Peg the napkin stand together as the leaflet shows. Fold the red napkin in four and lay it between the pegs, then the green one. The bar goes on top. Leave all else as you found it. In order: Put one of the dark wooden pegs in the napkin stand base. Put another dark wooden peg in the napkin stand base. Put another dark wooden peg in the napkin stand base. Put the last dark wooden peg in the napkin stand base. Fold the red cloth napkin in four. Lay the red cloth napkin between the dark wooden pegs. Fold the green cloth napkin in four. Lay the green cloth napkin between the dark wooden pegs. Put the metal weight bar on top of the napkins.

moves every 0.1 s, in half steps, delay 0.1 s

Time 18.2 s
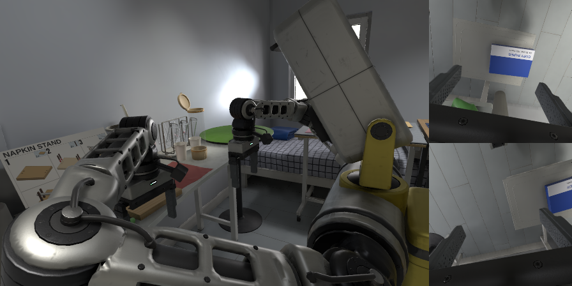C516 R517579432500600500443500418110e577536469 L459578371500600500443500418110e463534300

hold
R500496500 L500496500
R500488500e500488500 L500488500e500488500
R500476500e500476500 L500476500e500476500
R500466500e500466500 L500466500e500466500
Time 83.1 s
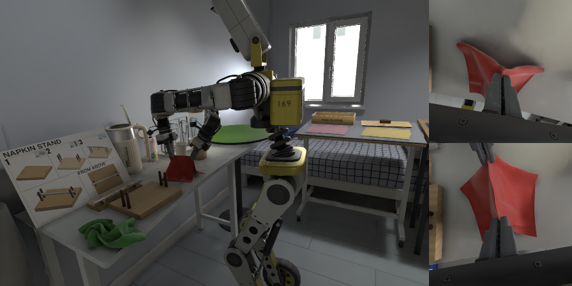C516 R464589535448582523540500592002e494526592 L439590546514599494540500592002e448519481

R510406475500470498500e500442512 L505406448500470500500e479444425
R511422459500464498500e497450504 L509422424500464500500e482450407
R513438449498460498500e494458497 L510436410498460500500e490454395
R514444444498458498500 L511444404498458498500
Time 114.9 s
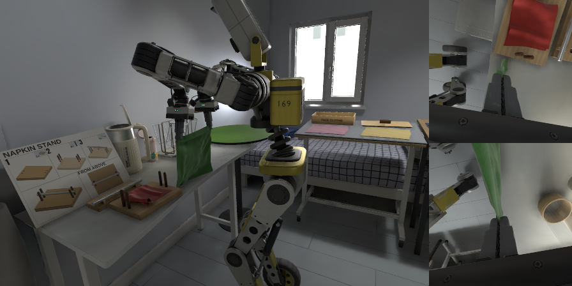C516 R489557555507599512414500552002e515492613 L457557502487597478414500551002e451483446

R512444480500504498500 L505444483500504500500
R506472489 L502472490
L500492498
hold
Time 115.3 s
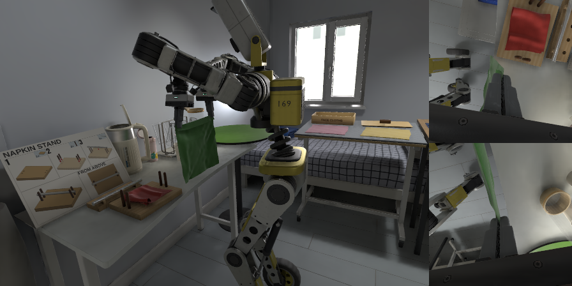C516 R490549552508599512415500553002e515488611 L457549499487597478415500553002e454480442

hold
R500500500
L500500500
hold
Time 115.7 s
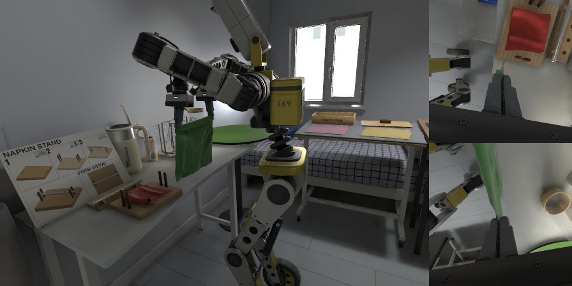C516 R490549552508599512415501553002e515488611 L457549499487597478415500553002e454480442

hold
hold
hold
hold
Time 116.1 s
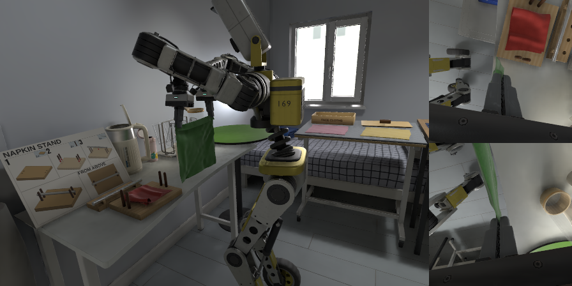C516 R490549552508599512415501553002e515488611 L457549499487597478415500553002e454480442

hold
hold
hold
hold
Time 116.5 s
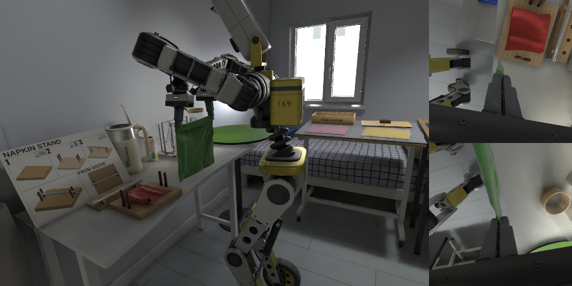C516 R490549552508599512415501553002e515488611 L457549499487597478415500553002e454480442

hold
hold
hold
hold
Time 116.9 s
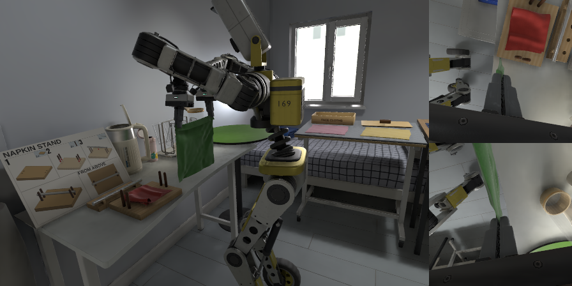C516 R490549552508599512415501553002e515488611 L457549499487597478415500553002e454480442

hold
hold
hold
hold
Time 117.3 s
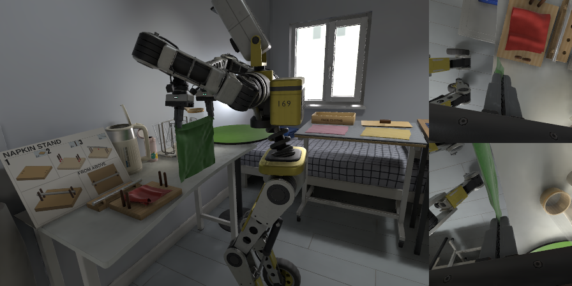C516 R490549552508599512415501553002e515488611 L457549499487597478415500553002e454480442

hold
hold
hold
hold
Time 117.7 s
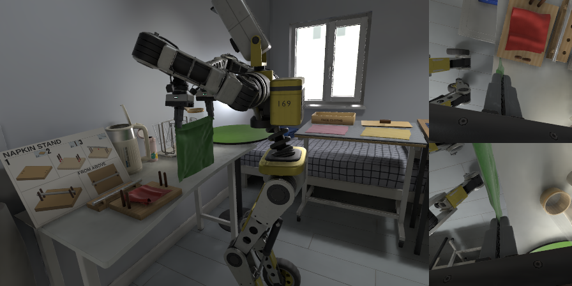C516 R490549552508599512415501553002e515488611 L457549499487597478415500553002e454480442

hold
hold
hold
hold
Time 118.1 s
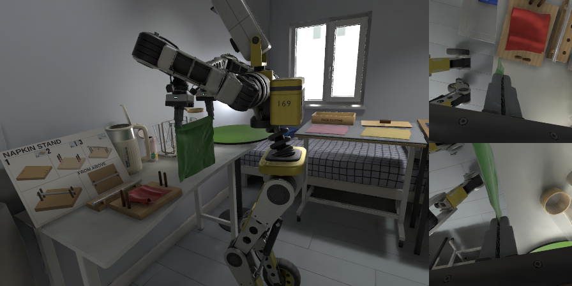C516 R490549552508599512415501553002e515488611 L457549499487597478415500553002e454480442

hold
hold
hold
hold
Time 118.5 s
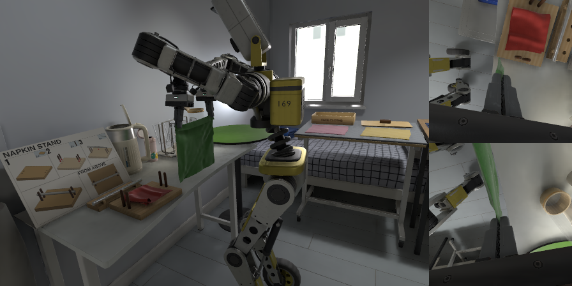C516 R490549552508599512415501553002e515488611 L457549499487597478415500553002e454480442

hold
R498502502 L498502502
R486512508 L488512510
R473526518 L474528520
R458544529e498522510 L456544531
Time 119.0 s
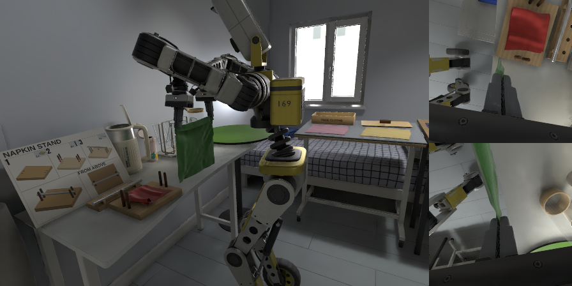C516 R488551553508599512415500553002e514490611 L456551501487597478415500553002e452482444

R447556537500500502500 L445556537500502502500
R442564539 L442564539
R445566537 L445566537
R447568533 L447568533e484538542
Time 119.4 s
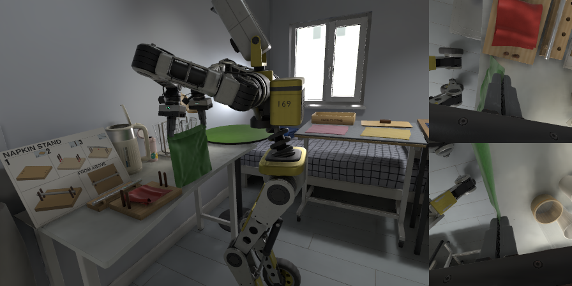C516 R477564561508599512415501553002e513497613 L444563509486596477415500553002e448490453

R448568531 L448568531e487538540
R448568531 L448568531e489542541
R450568532 L448568531e491546541
R450568530 L450568532e494548546
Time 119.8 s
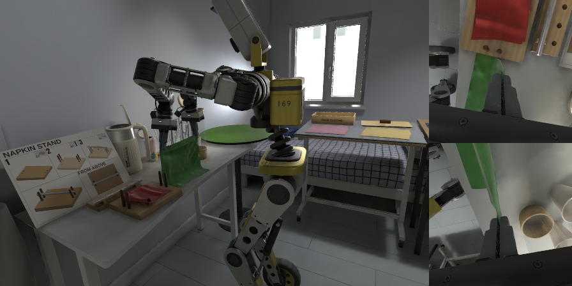C516 R466579568508599512415500553002e509506612 L433578516486596478415500553002e445499463

R450564528 L452566530
R459552523 L461554526
R470536519 L470538519
R486518510 L484518509
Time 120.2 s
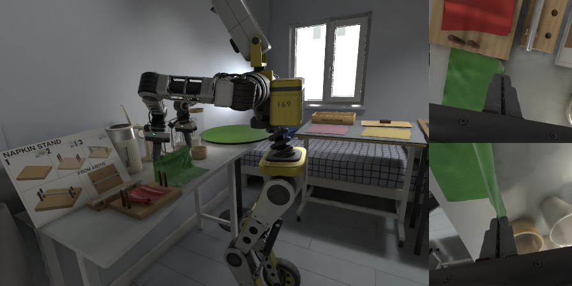C516 R456592574508599512415500553002e505513609 L423592522486596478415500553002e445509471

R495506503
R500500500
hold
L500500500
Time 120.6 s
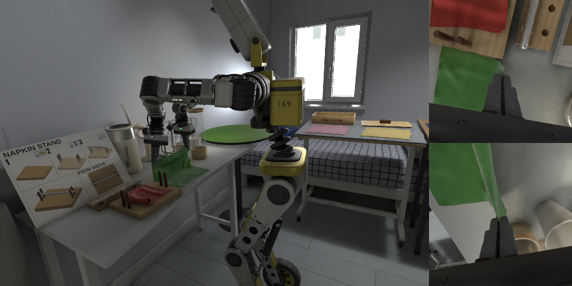C516 R455593575507599512415500553002e505514609 L422593523486596478416500554002e445509471

hold
R507504495500502500500 L505506495
R519514485 L517516487
R533528473500502500500 L530528477500502500500
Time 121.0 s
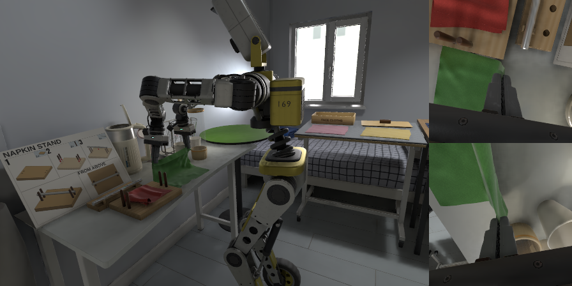C516 R457595573507599512416500554002e505514609 L424594521486597478416500553002e445510470

R547540462500504500500 L543540465500504500500
R557548455 L552546460e496506477
R556548457 L554548461500502498500
R554546461e495520493 L553546463
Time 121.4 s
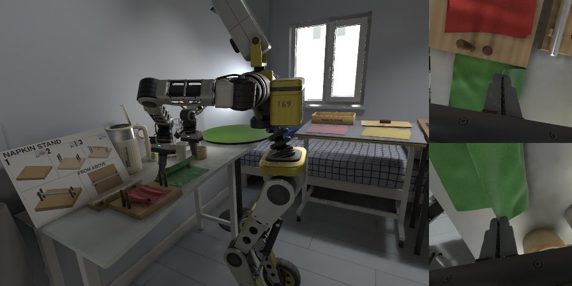C516 R468604564507599512417500555002e505519609 L434604513485597479417500555002e444511465

R553546463498502500500e494520491 L553546465e496530479
R544544469e497514495 L544544471e498540479
R525538482500500500500e495524491 L525538484e500536490
R509534494 L509534494
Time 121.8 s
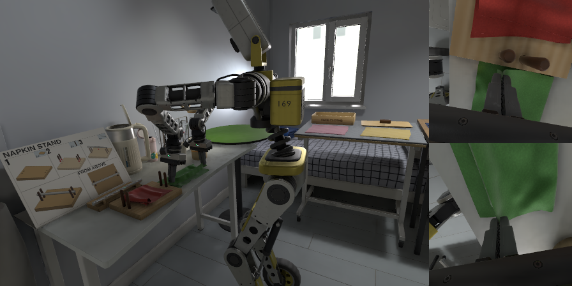C516 R477613558507599511417500556002e504523607 L443613507486597479417500555002e443518461

R500532502 L500532500
R495522503 L495522503
R495510503 L495510503
R495504503500500500518 L495504503500500500518
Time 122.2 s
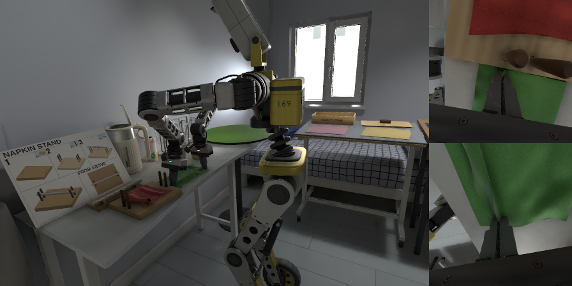C516 R477618558508599511417500555002e503527606 L443618507486597478417500555002e444521462

R488502508 L489504506
R484502511500500500524 L484504511500500500538
R481502513 L482502511
R486502510 L486502508
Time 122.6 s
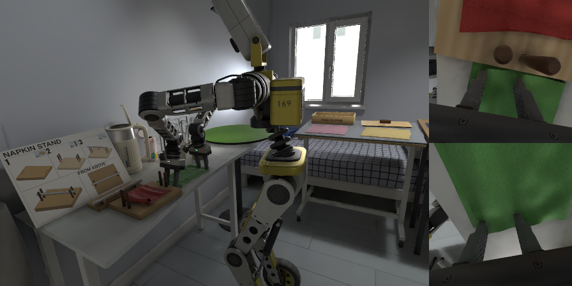C516 R474618560507599511417500555039e503527606 L440618509486597478417500555040e444522463

L491502505
hold
hold
R500478502 L500478500
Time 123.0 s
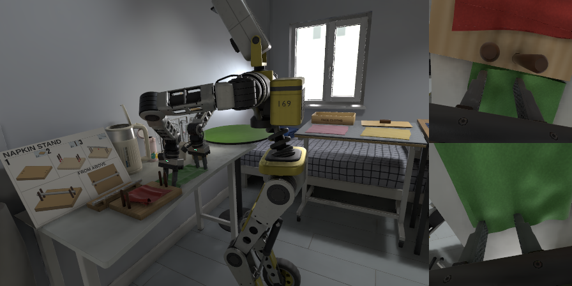C516 R473618561507599511417500556039e503527606 L439618510486597478417500555040e444522464

R500452502502502500500 L498452502500504500500
R499426494503516507500 L496426511501518496500
R499416482503532515500e505474507 L494416521500536490500e500446490
R499428473504546523500e500458502 L491430531503556484500e501458496
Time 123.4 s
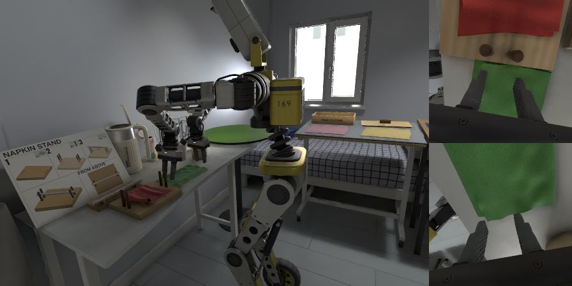C516 R473604559503599513424494565039e505520608 L438604512486597481425503566040e443513461

R498450467503558529500 L489452539504570478500e501480496
R497460461500562533500 L486462542506574479500e500492498
R499464459498564532500 L488468543507576481500e501492504
R497468459494566533500 L492472545509578483500
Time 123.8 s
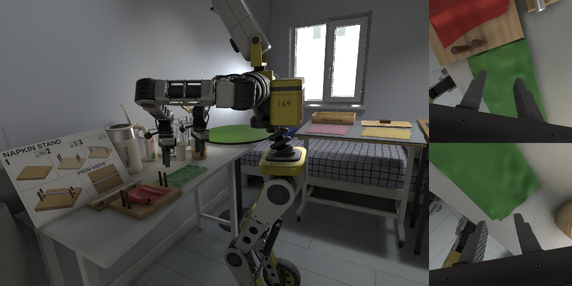C516 R472594551487598516463480591039e502514606 L436594521494599490471508595040e444510461

R494476456491566537500 L494476548509578485500
R488492453491566539500 L497492550507574485500
R481510448491566541503 L507514552505568483500
R467538443490566543500 L518540558501560482500
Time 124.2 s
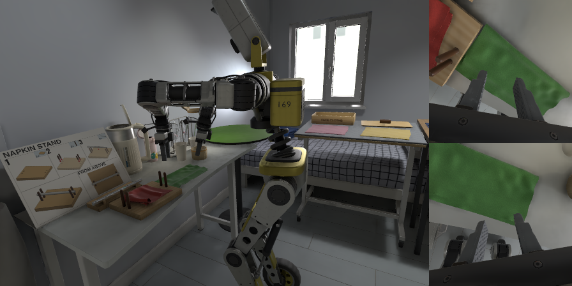C516 R469592541467592522517483597042e496520597 L436593532503600496527503596040e444514467

R461560442490562543500 L526560559497550483503e518548582
R466558451492548535500 L526558549495538485500
R476542465493532527500 L518542534498526489500
R487524481495516515500 L509522518499514496500
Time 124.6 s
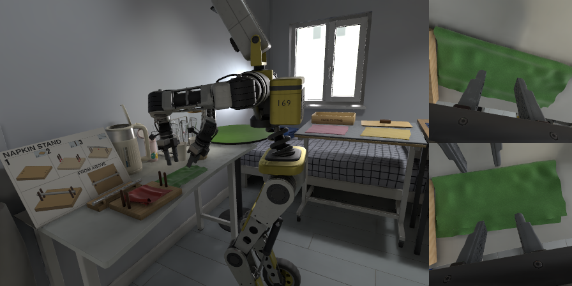C516 R462603530453583531553498585042e491533581 L441604543513599491554500584043e448524481

hold
L500500500
R500500500500500500500
hold
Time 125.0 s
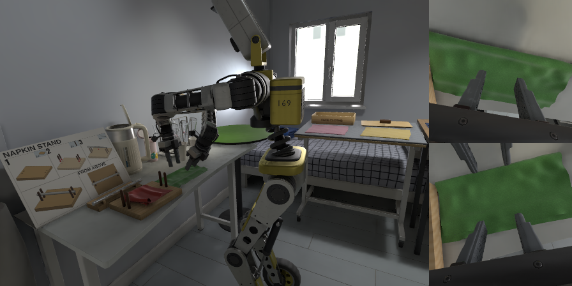C516 R462604529452582531555500583042e491534580 L441605543513599491556501583043e449525483

hold
hold
R501518504 L495520505502500498500
R503538507 L492540509
R501546504 L494546509
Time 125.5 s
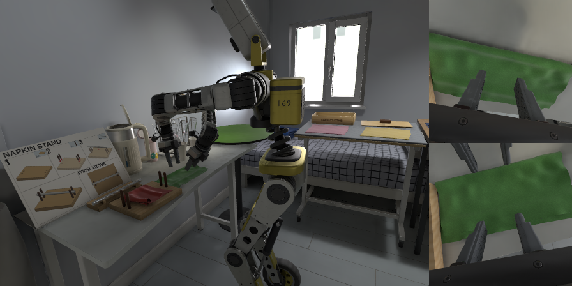C516 R462607530452582531555500583042e492537580 L440608544513599492556500583043e450528484

R502544502 L497542508
R502540500 L499540504
R500534500 L500536500
R500520500 L500520500
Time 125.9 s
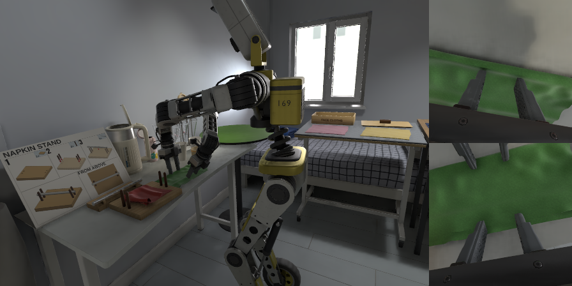C516 R462616531452582532555500583042e493542578 L440617545513599492556500583043e453534487

L500506500500500500497
R500502500500500500497
R500502500500500500496
hold
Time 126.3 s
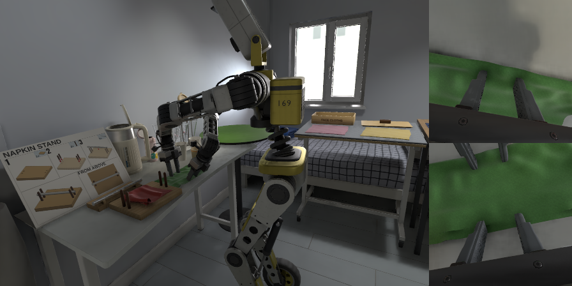C516 R462617530452582532555500583038e493542578 L440618545513599491556500583040e453534487

R500502500500500498503
hold
hold
hold
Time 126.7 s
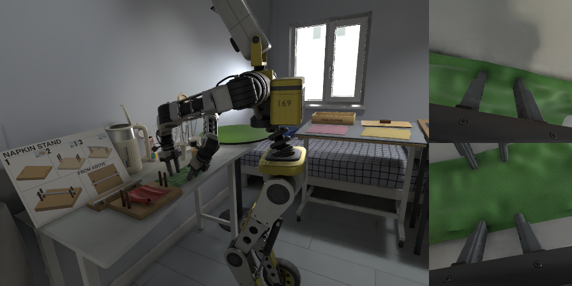C516 R462617530452582532555500583041e493542578 L440618545513599491556500583040e453534487

hold
L500504500
hold
R500502500500500500492 L500504500500500500492
L500506500
R500504500500500500492 L502506500500500500492
L502506500500500498492
